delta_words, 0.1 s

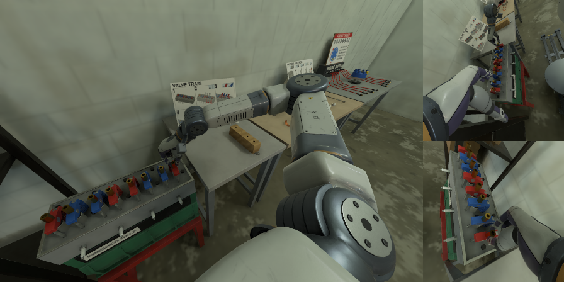R -154 429 372, 0 100 -1, -99 0 14, 4, tips 14 32 124, 16 59 125, 7 45 63, -10 42 56, -22 42 51. L -449 230 9, 0 100 1, -50 0 -87, 96, tips 15 12 123, 21 -106 124, 4 -106 125, -13 -107 122, -28 -104 102. Base. Head -40 40. Camera 550, 0 65 76, 100 0 0

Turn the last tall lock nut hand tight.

R right 1 near 2 cw 19 close 4t504515495i503484494r500500500l501499500 L right 1 near 1 B500500500
